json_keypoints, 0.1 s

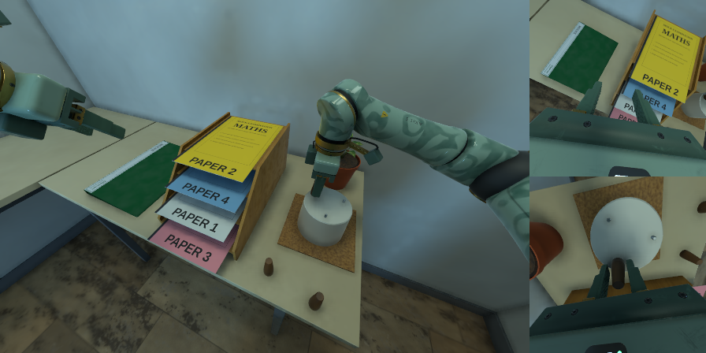R 512 -203 134, 0 1 -100, -88 48 0, 31. L 552 231 315, 62 -19 -76, -31 -95 -2, 55. Base. Head -9 43. Camera 217 -13 468, 73 -12 -68, -16 -99 0
{"right": {"points": [512.2, -204.7, 253.6, 534.8, -215.3, 133.5, 490.2, -190.8, 133.7]}, "left": {"points": [477.5, 254.3, 405.9, 540.1, 195.7, 313.9, 563.6, 267.1, 315.2]}, "base": [0.0, 0.0, 0.000], "head": [-0.164, 0.744]}

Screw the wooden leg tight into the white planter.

{"right": {"points": [511.8, -205.5, 252.0, 537.3, -216.9, 131.9, 486.7, -190.9, 132.1]}, "left": {"points": [477.9, 253.9, 406.0, 540.5, 195.3, 313.9, 564.0, 266.6, 315.2]}}
